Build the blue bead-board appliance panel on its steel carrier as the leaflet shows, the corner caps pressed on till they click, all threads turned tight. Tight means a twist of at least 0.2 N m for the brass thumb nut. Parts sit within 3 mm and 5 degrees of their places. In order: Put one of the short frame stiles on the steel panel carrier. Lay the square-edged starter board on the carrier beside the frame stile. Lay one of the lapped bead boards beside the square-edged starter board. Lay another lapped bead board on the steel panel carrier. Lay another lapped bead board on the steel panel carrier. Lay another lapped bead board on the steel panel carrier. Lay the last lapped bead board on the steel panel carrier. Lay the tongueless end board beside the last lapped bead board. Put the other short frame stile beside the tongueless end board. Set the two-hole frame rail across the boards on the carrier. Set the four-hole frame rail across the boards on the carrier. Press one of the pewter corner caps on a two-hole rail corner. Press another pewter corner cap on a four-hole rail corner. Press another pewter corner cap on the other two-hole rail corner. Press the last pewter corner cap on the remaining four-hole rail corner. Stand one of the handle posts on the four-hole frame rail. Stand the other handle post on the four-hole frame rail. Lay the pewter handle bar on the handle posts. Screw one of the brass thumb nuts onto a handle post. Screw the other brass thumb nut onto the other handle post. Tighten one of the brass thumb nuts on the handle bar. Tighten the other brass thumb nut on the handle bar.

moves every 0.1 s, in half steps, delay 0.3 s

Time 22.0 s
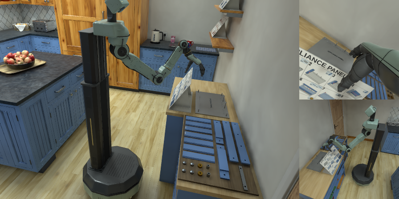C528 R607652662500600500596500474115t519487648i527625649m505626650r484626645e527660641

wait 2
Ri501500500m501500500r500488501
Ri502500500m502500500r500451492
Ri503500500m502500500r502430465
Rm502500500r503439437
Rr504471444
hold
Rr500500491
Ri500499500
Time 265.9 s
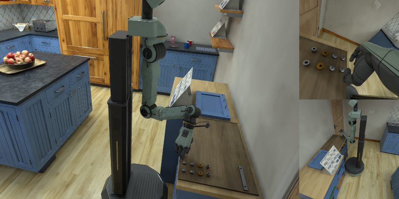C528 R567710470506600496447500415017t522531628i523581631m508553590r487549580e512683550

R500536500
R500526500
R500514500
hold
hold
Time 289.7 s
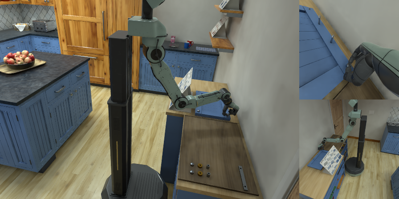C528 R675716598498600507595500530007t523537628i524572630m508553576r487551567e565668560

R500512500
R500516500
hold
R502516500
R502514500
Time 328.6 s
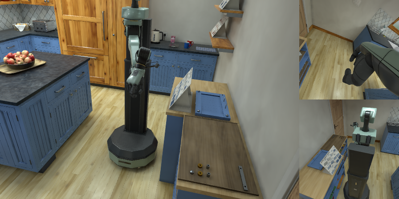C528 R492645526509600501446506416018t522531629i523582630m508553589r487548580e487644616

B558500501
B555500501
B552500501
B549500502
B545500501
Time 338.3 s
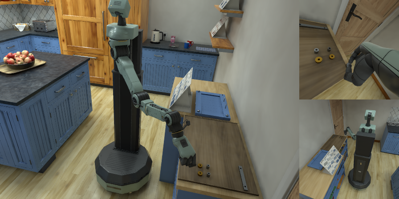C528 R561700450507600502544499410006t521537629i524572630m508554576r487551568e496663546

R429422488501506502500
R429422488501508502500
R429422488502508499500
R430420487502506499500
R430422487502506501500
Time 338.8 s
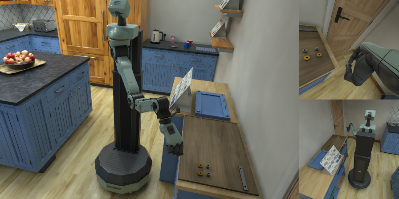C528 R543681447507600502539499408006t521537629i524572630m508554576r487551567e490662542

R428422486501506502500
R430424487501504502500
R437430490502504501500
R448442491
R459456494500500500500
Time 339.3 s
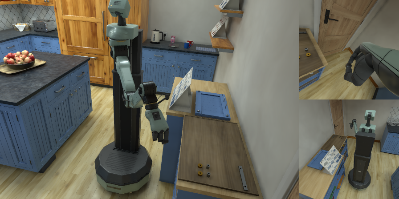C528 R524659444507600501532499405006t521537629i524572630m508554576r487551567e483655535

R478474495
R493490498
hold
hold
hold
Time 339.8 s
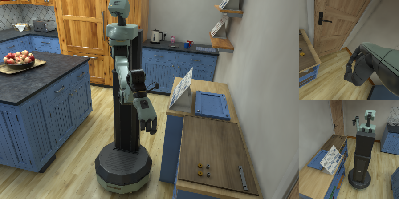C528 R511645442507600502531499405006t521537629i524572630m508554576r487551567e478648529

hold
hold
B496500500
B491500500
B486500500
B482500500
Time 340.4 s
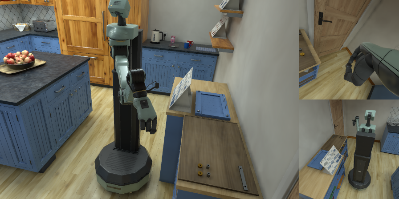C528 R511645442507600502531500405006t521537629i524572630m508554576r487551567e478647529

B477500500
B472500500
B467500499
B463500499
B459500500
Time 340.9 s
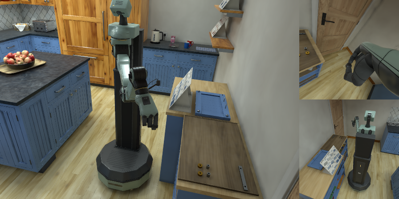C528 R513645452507600502531500405006t521537629i524572630m508554576r487551567e479647537

B455500500
Rt503512495r500501500 B452500500
B449500499
B445500499
B442500500
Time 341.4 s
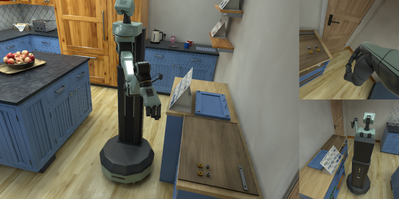C528 R518645474507600502531500405006t521537629i524572630m508554576r487551567e484647558

B441500500
B439500499
B437500499
B436500500
B435500500
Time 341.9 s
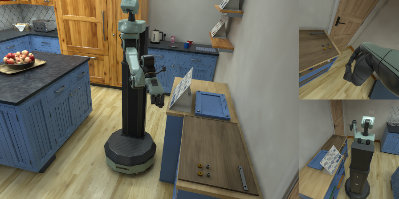C528 R524645505507600502531499405006t522537629i524572630m508554576r487552567e490647588

B435500499
B435500499
B434500500
B436500500
B437500499
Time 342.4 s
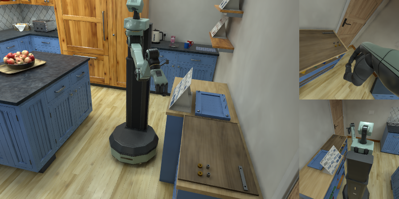C528 R531645540507600502530499405006t522537629i524572630m508554576r487552567e497647623

B438500499
B440500500
B443500500
B446500499
B448500499
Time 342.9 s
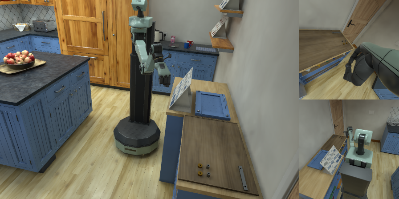C528 R539645574507600502530499405006t522537629i524572630m508554576r487552567e505648658

B451500500
B455500500
B459500500
B463500500
B468500500
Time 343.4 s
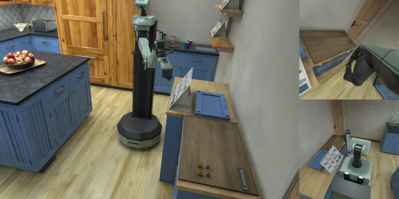C528 R545645602507600502530499405006t522537629i524572630m508554576r487552567e511648687

B472500499
B476500499
B481500500
B486500500
B491500500
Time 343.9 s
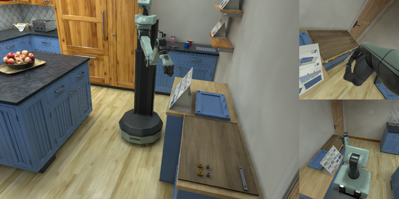C528 R548645620507600502530499405006t522537629i524572630m508554576r487552567e515648706

hold
B500500503
B501500508
B501500515
B502500522
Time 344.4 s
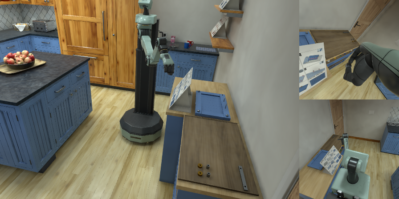C528 R550645626507600502530499405006t522537629i524572630m508554576r487552567e517648713

R503498503 B503500529
R502500502 B504500535
R502502500 B504500540
B505500544
B505500549
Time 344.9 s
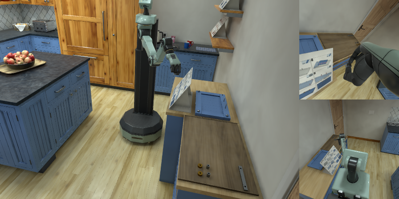C528 R565645629507600502538499407006t522537629i524572630m508554576r487552567e524647713

B506500554
B506500558
R502500500 B506500561
B507500564
R502498502 B507501566
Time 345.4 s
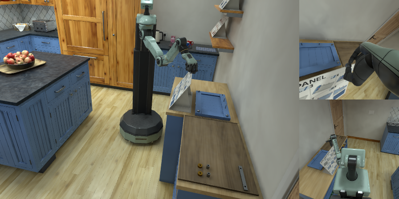C528 R599645642506600504554500416006t522537629i524572630m508554576r487552567e542648717

B507501567
B507501567
B507501567
B507501567
B507501565
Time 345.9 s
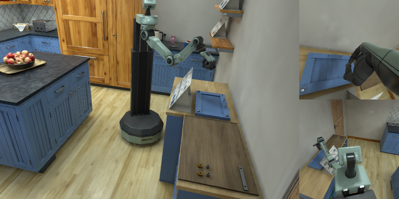C528 R645645673505600505575500434006t522537629i524572630m508554576r487552567e571647730

B507500562
B506500560
B506500558
B506500554
R498500499 B505500548
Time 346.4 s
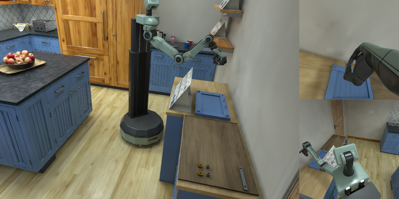C528 R677645710504600506589500455006t522537629i524572631m508554576r487552567e591647747

B504500544
B504500539
B504500533
B503500527
R500500497 B502500521
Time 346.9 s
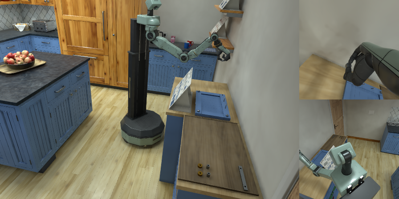C528 R693645739502600507595500470006t522538629i524572631m508554576r487552567e601648760

B501500514
R497498497 B501500507
R497498497
hold
hold
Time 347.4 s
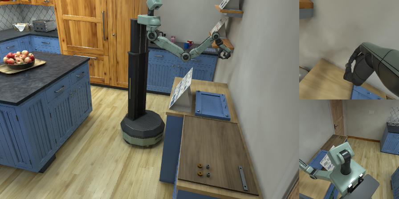C528 R699645754502600507598500478006t522538629i524572631m508554576r487552567e607647768

hold
R497518480
R496540459500502500500
R496558439500512500500
R494566429500522500500
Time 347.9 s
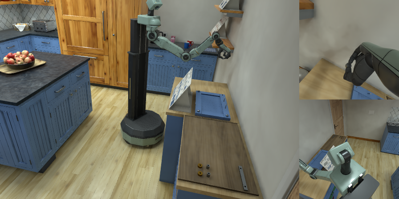C528 R699646753502600507598499479006t523538629i524572631m508554576r487552567e607648768

R493568431500530500500
R494564435500536500500
R493558439499538499500
R493556442499536499500
R496554445499536499500
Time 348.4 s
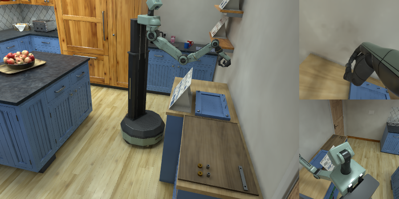C528 R697663736503600507592500461006t523538629i524572631m508554576r487552567e601655764

R496552448499538501500
R497550449499538501500
R496552448499538499500
R496554445499538499500
R494556443497538500500
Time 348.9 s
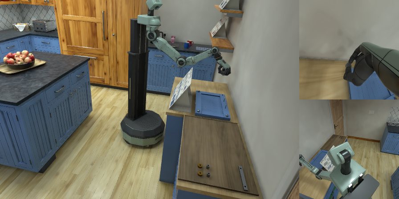C528 R696678720505600506573501431006t523538629i524572631m508554576r487552567e597660762

R494560441497538500500
R496566439499536499500
R497570438499530499500t501512494i502489495
R496572442499524499500
R496564459499514499500
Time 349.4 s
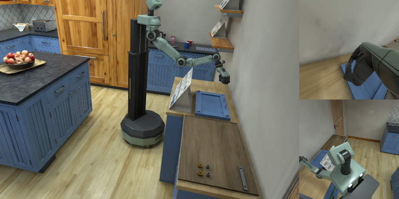C528 R694694704506600504544501410006t523538629i524572631m508554576r487552567e597660760

R499552479
R500532494
R500514500
R501506501
R501502499
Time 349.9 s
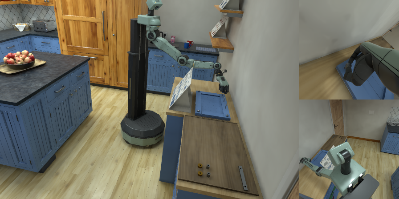C528 R693712693507600503531501405006t522538629i524572631m508554576r487552567e598655756

R500500497
R499500499
hold
R500500503
hold
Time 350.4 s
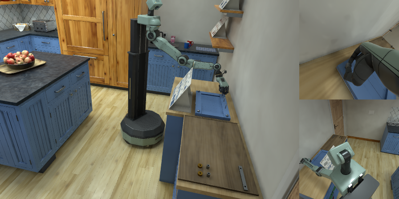C528 R693713693507600502531500405006t522538629i524572631m508554576r487552567e598655756

hold
hold
R500498500500500503500
R501500499
R501502499
R500508500
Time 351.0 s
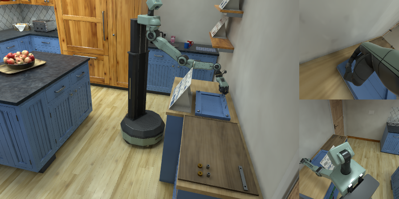C528 R694713693507600502531500405006t522538629i524572631m508554576r487552567e598655756

R500510500
R500510500
R500510500
R500512500
R500510500
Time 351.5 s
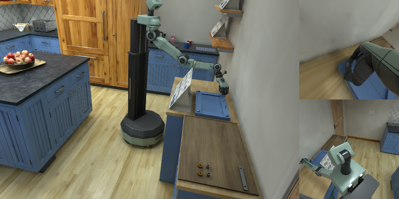C528 R694715693506600502531500405006t522538629i524572631m508554576r487552567e599653756

R500510500
R500512500
R499512501
R499516501
hold
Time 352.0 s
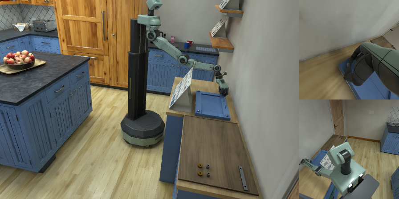C528 R694717693506600502530500405006t522538629i524572631m508554576r487552567e599652756

R499516501
R500512500
R500508500
R500504500
R500500500
hold
